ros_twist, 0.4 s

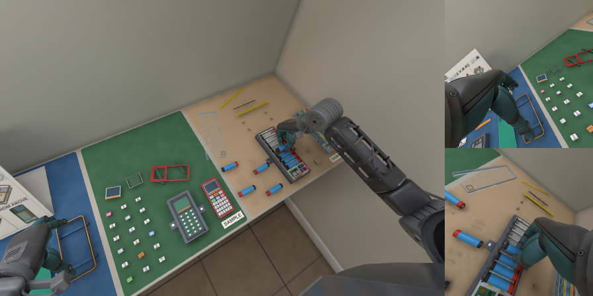R 361 -375 874, -31 0 -95, 95 -4 -31, 4, tips 15 33 124, 16 60 125, 7 45 62, -10 43 55. L 368 312 980, 0 1 -100, -100 0 0, 96, tips 15 12 123, 21 -106 124, 4 -106 125, -13 -107 122. Base. Camera 184 50 1499, 39 -30 -87, -51 -86 7

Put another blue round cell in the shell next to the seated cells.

right_twist: {linear: {x: 0.000, y: 0.002, z: -0.008}, angular: {x: 0.02, y: 0.00, z: 0.04}}
right_gripper: {position: 0.000}
right_thumb: {thumb_x: 0.000, thumb_y: 0.000, thumb_z: 0.000}
right_index: {index_x: 0.000, index_y: 0.000, index_z: 0.000}
right_middle: {middle_x: 0.000, middle_y: 0.000, middle_z: 0.000}
right_ring: {ring_x: 0.000, ring_y: 0.000, ring_z: 0.000}
left_twist: {linear: {x: 0.000, y: 0.000, z: 0.000}, angular: {x: 0.00, y: 0.00, z: 0.00}}
left_gripper: {position: 0.096}
left_thumb: {thumb_x: 0.000, thumb_y: 0.000, thumb_z: 0.000}
left_index: {index_x: 0.000, index_y: 0.000, index_z: 0.000}
left_middle: {middle_x: 0.000, middle_y: 0.000, middle_z: 0.000}
left_ring: {ring_x: 0.000, ring_y: 0.000, ring_z: 0.000}
cmd_vel: {linear: {x: 0.000, y: 0.000}, angular: {z: 0.000}}
